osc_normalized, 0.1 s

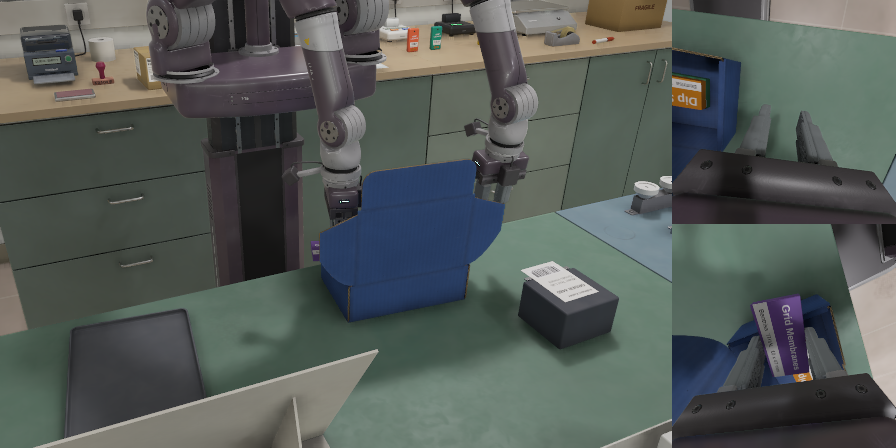R 416 -6 115, 1 -1 -100, -96 29 -1, 52. L 429 310 136, -16 1 -99, 8 100 0, 34. Base. Camera 1343 -424 689, -81 36 -46, 40 92 1

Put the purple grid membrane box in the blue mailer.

[0.013, 0.145, -0.004, -0.001, 0.000, 0.081, -0.08, 0.000, 0.000, 0.000, 0.000, 0.000, 0.000, 0.27, 0.000, 0.000, 0.000]
